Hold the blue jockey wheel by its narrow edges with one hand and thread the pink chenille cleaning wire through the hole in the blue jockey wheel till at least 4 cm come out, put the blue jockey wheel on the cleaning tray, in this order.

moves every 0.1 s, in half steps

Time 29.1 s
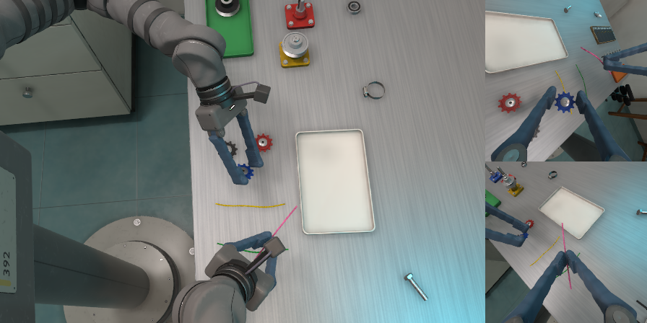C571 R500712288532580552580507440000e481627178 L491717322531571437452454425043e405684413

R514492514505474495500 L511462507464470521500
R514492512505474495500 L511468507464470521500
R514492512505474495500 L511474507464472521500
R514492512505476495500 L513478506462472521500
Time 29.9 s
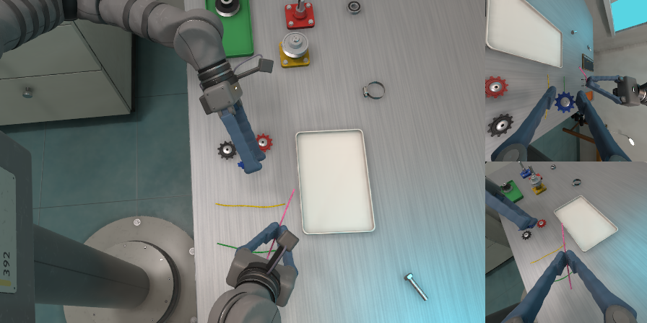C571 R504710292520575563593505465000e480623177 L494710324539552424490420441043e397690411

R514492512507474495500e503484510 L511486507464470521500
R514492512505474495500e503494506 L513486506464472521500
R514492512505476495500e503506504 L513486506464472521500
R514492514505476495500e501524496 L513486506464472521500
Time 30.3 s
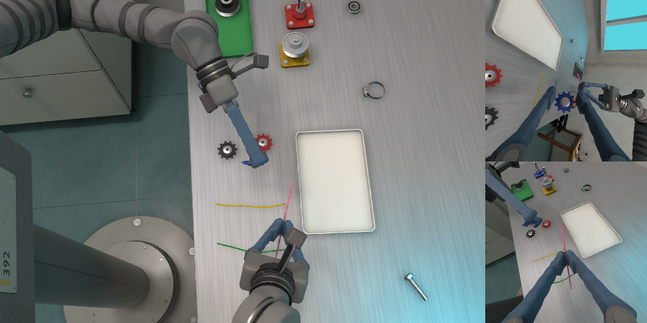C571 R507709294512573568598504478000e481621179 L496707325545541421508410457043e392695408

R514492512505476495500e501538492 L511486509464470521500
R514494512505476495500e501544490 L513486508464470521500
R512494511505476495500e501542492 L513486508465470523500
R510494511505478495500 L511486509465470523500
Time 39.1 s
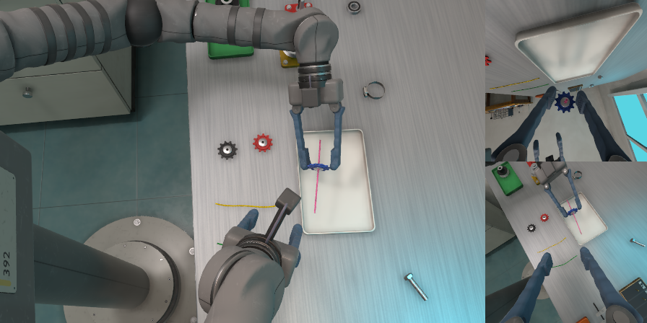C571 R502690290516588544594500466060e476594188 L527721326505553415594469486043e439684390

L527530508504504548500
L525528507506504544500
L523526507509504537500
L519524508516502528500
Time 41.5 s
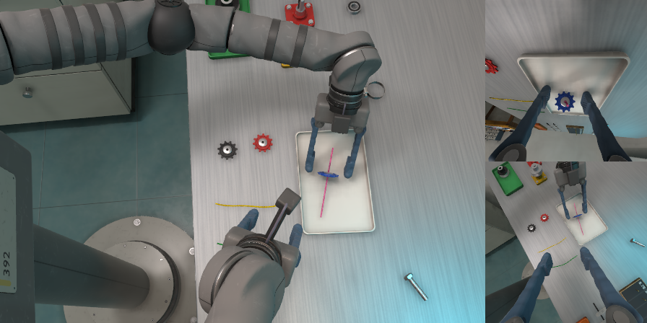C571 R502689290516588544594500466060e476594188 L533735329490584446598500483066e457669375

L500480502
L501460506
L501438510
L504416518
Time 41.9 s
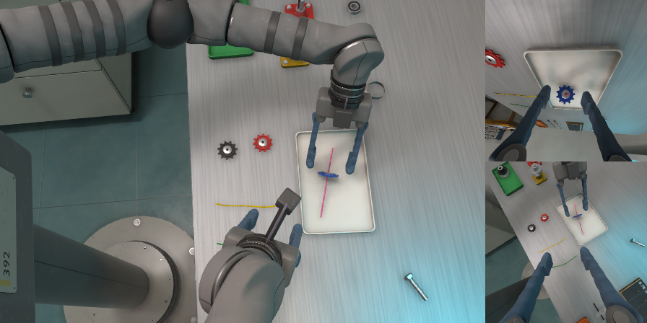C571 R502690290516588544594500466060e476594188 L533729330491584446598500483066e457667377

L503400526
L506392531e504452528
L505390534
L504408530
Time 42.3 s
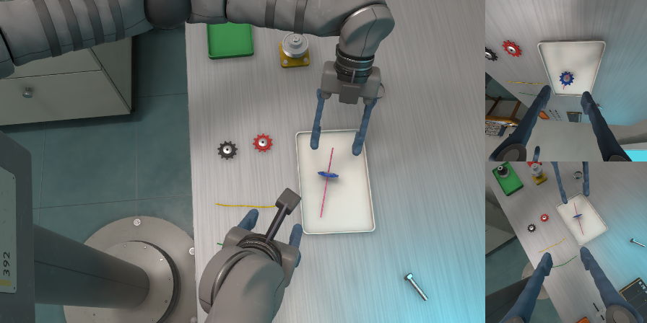C571 R502690290516588544594500466060e476594188 L534712334491584446599500483066e457659382

L503432522
L502460512
L501480506
hold
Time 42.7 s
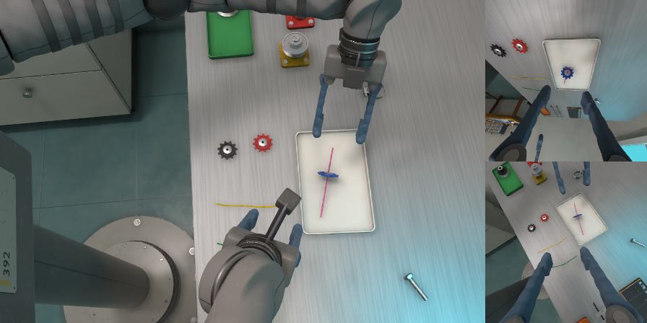C571 R502690290516588544594500466060e476594188 L534705336491584446598500483066e457655384

hold
hold
hold
hold
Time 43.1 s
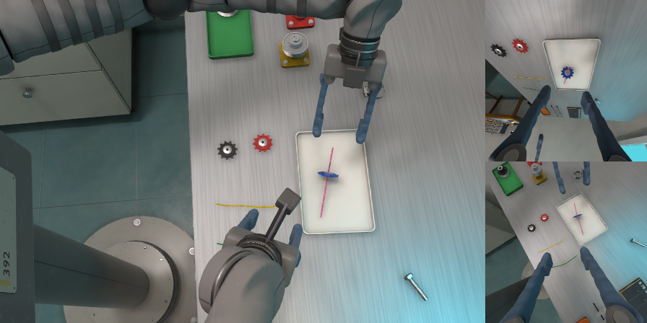C571 R502690290516588544594500466060e476594188 L534705337490584446598500483066e458654384

hold
hold
hold
hold
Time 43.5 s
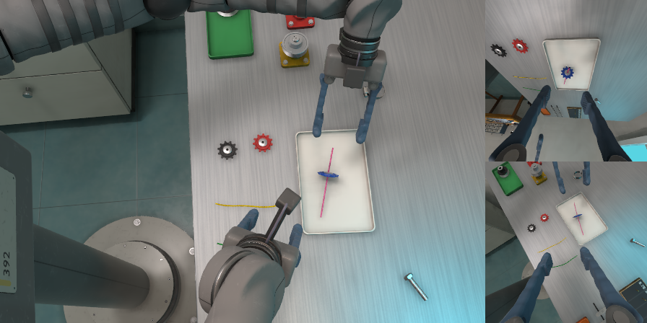C571 R502689290516588544594500466060e476594188 L534705337490584446598500483066e458654384

done
